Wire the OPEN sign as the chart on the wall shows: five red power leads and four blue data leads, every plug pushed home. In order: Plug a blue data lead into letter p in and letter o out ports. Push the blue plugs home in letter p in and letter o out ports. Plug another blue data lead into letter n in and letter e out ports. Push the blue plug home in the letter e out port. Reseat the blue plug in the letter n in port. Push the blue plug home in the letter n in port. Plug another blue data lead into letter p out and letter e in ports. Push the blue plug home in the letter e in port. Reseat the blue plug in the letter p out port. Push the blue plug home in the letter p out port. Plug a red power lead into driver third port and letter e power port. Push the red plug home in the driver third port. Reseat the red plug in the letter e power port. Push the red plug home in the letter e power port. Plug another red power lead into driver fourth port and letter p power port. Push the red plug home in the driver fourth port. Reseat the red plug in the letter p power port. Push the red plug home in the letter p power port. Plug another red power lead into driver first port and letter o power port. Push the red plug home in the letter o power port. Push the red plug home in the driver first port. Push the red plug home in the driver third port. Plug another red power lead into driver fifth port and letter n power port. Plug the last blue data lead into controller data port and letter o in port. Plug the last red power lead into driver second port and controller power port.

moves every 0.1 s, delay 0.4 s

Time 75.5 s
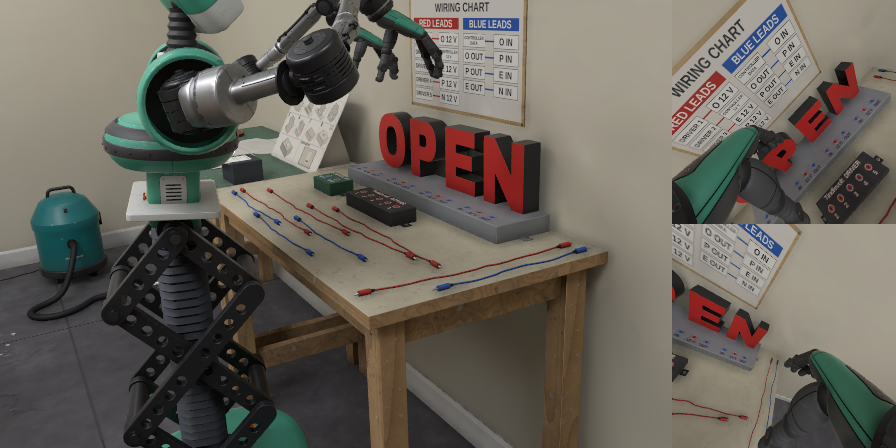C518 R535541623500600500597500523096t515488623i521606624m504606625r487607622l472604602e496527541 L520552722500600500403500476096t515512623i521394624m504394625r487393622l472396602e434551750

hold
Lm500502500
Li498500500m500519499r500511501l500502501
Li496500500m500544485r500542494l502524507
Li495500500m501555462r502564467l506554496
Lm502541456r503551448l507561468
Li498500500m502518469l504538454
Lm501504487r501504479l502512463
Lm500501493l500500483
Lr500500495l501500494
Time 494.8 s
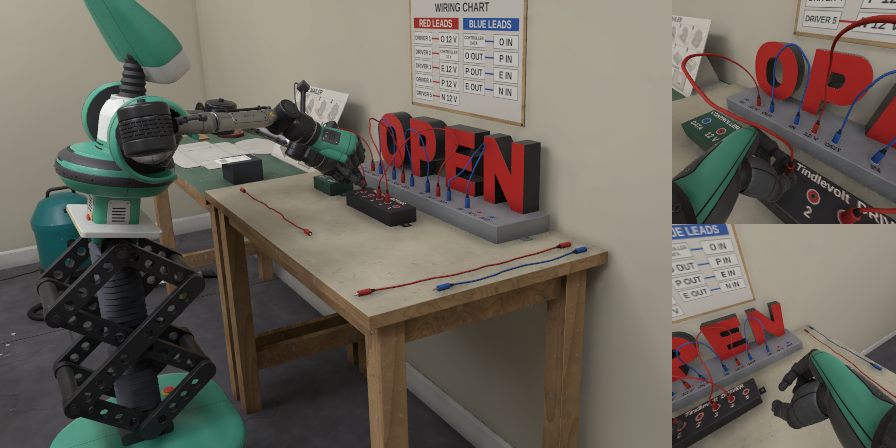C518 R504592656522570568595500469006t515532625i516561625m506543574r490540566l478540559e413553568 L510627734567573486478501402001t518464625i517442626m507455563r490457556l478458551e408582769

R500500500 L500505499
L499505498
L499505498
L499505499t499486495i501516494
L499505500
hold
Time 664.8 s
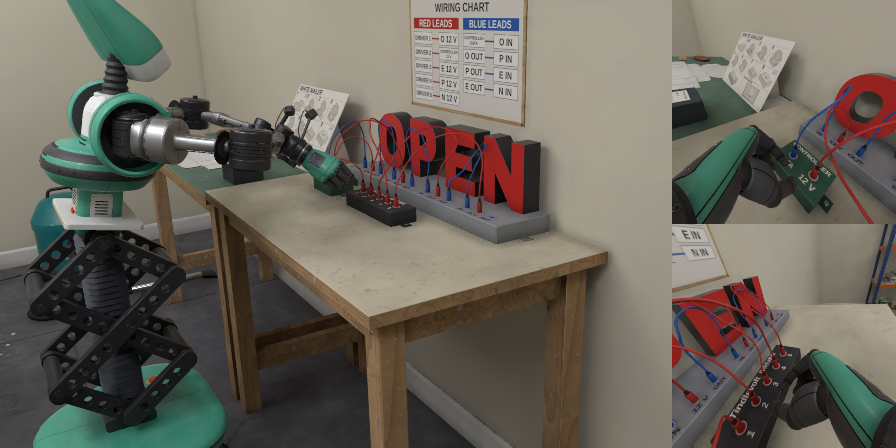C518 R502620713559570541555502417007t515531625i515562625m507543573r490541566l479539560e449578632 L474620770570572505506501400007t516469624i515437626m507457574r490460566l478461560e382582799

R497496493t500494500i500506500 L492496502t499506501i500494500
R495491484t500489500i500511500 L483490505t499512501i500489500
R494484475t500484500i500516500 L475484507t499515500i500485500
R492479470 L469480509e481490519
R492477469 L468477509e479488519
R493475471 L470475509e479488518
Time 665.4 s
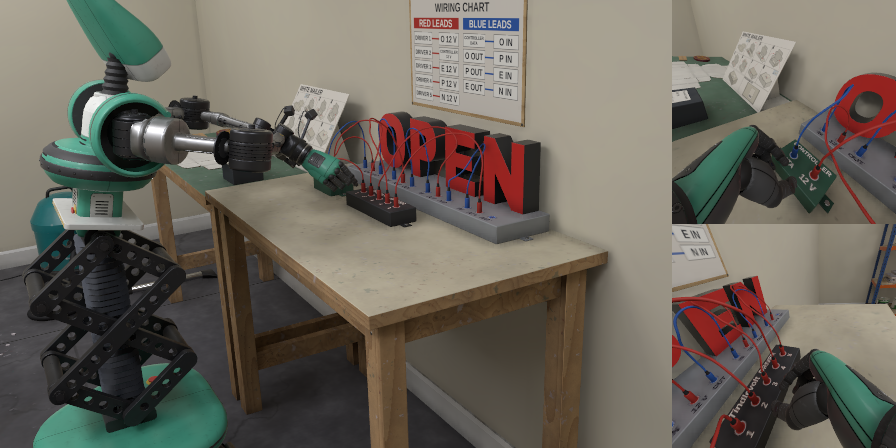C518 R502620712558570541555502417008t515530625i516563625m507543574r490540566l479539560e449578631 L473620770570572505506501400009t516470624i515436626m507457574r490460566l478461560e381582800

R493473472 L471473509
R493474474 L473473509
R495477480 L479477506
R497484486 L486483504
R499490491 L492489503
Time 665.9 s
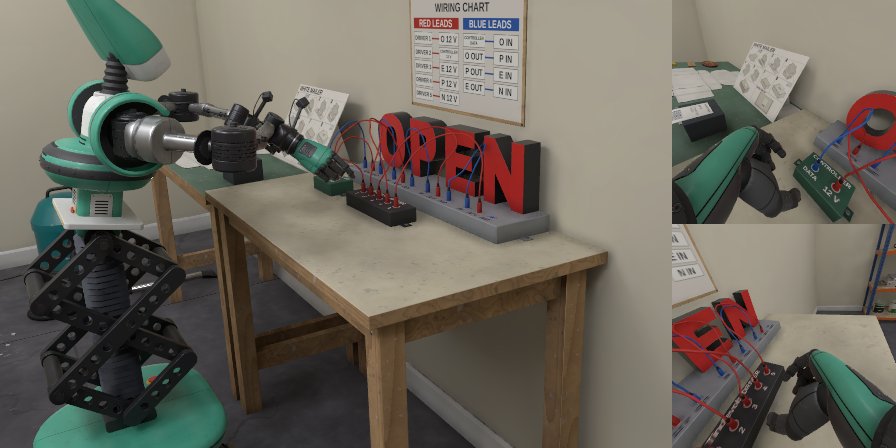C518 R498609697559570541556503417032t515515625i515579625m507543574r490540566l479539560e442574616 L458609775570571505506501400031t515485624i515421626m507457574r490460566l478461560e371577810

R499495495 L496494502
hold
R500499500
hold
hold
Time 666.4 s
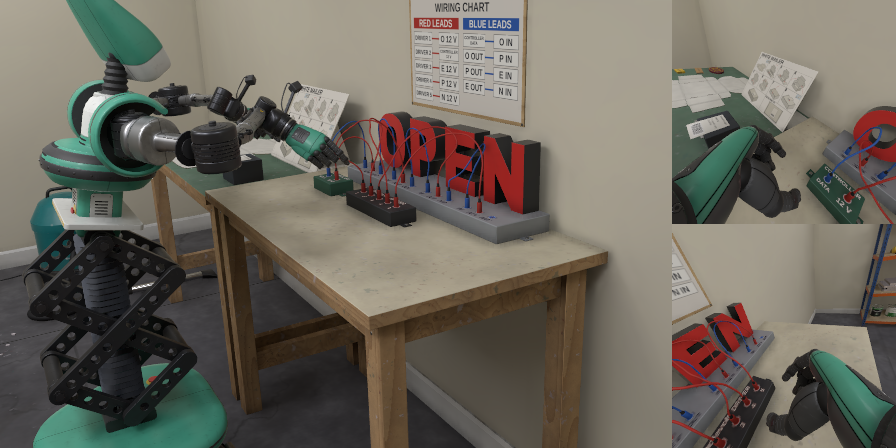C518 R495598687558570541556503417032t515514625i515579625m507543574r490540566l479539560e436571606 L447598778570571505506501400031t515485624i515421626m507457574r490460566l478461560e364573815

hold
hold
hold
hold
hold
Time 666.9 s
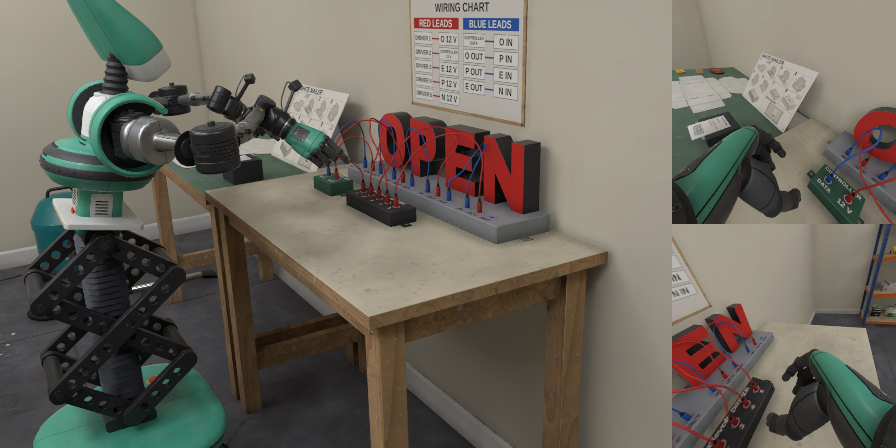C518 R495598686559570541556502417032t515514625i515579625m507543574r490540566l479539560e435571606 L447597778570572505506501400031t515485624i515421626m507457574r490460566l478461560e363573815

hold
hold
hold
hold
hold
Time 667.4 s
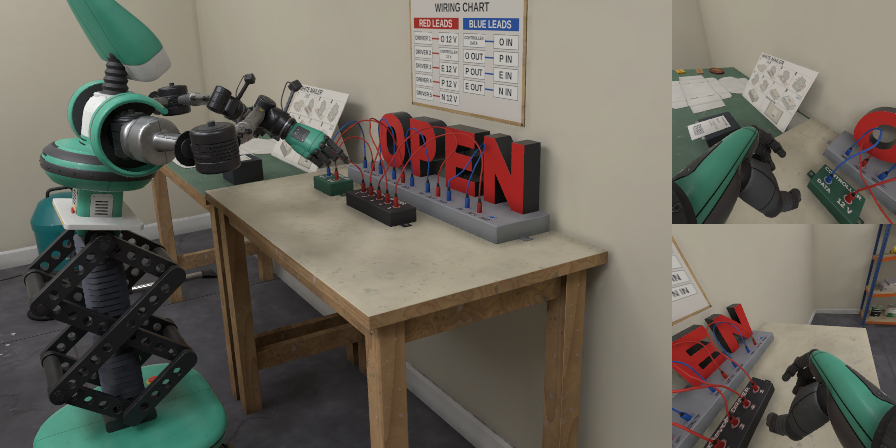C518 R495598686559570541556502417032t515514625i515579625m507543574r490540566l479539560e435571606 L447597778570572505506501400031t515485624i515421626m507457574r490460566l478461560e363573815

done
